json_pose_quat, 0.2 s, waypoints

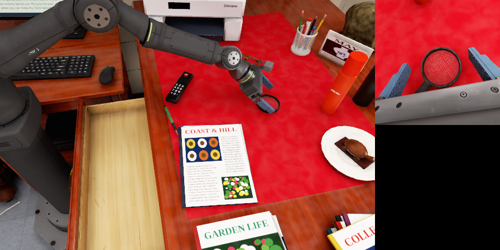R 917 -98 161, 69 -27 -67, -36 -93 0, 110. Camera 508 -690 838, 12 61 -78, 98 -20 -1
{"arm": {"position": [0.917, -0.098, 0.161], "rotation": [0.075, 0.899, -0.165, 0.399], "gripper": 0.110}}

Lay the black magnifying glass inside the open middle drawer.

{"arm": {"position": [0.917, -0.099, 0.143], "rotation": [0.075, 0.898, -0.165, 0.400]}}
